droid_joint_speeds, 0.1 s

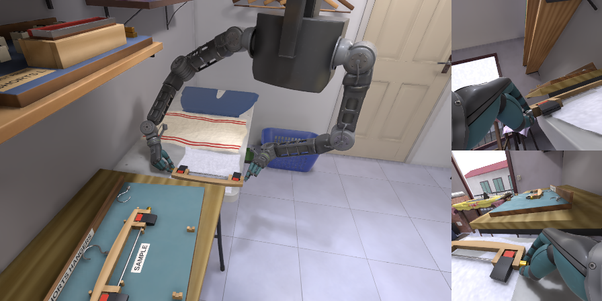R joints 8 62 -45 72 143 -45 -55, 403 -374 755, -22 63 -74, 95 32 -1, 3, tips 15 34 125, 16 60 126, 7 45 63, -10 43 56. L joints -2 11 -85 76 -92 -86 130, 271 -44 753, 79 -14 -60, -61 -22 -76, 4, tips 16 -33 124, 15 -60 126, 7 -45 62, -10 -43 56. Torso joints 416. Base. Camera 1095 288 1500, -73 -39 -56, -50 87 4

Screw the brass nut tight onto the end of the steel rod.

[0.00, 0.00, 0.00, 0.00, 0.00, 0.00, 0.00, 1.00, 0.000, 0.000, 0.000, 0.000, 0.000, 0.000, 0.000, 0.000, 0.000, 0.000, 0.000, 0.000, 0.12, -0.52, -0.14, -1.30, -0.62, -0.70, 0.31, 1.00, 0.000, 0.000, 0.000, 0.000, 0.000, 0.000, 0.000, 0.000, 0.000, 0.000, 0.000, 0.000, 0.000, 0.000, 0.000, 0.00]
